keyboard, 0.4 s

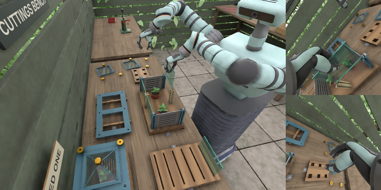R 7 399 835, 0 100 0, -95 0 30, 29, tips 13 19 104, 20 60 105, 6 60 105. L 146 466 685, -6 100 -1, 99 6 15, 0, tips 13 -32 104, 20 -46 105, 5 -45 106. Base. Camera 690, -1 69 72, 100 1 0

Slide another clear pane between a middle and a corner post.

L> f10 e1 x1
